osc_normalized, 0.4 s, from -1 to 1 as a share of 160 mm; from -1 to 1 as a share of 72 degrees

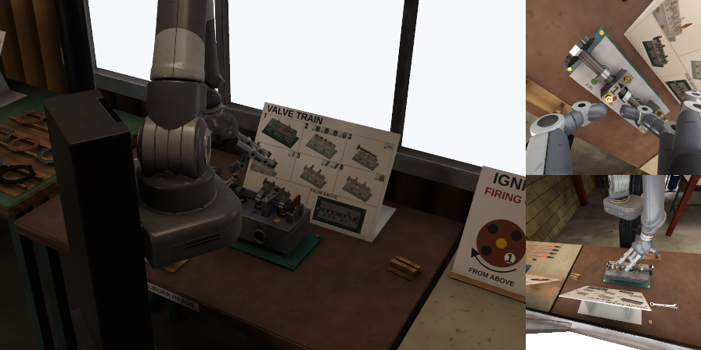R 321 347 190, 16 -5 -99, 94 -29 17, 19, tips 0 -22 158, 30 119 162, 0 20 160, -30 122 159. Base. Camera -316 -1042 1078, 41 76 -51, 88 -47 0

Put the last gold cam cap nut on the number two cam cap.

[0.000, 0.000, 0.000, 0.000, 0.000, 0.000, 0.75, 0.000, 0.000, 0.000, 0.000, 0.010, -0.006, 0.000, 0.000, 0.000, 0.000, 0.000, 0.000, 0.046, 0.000, 0.021]
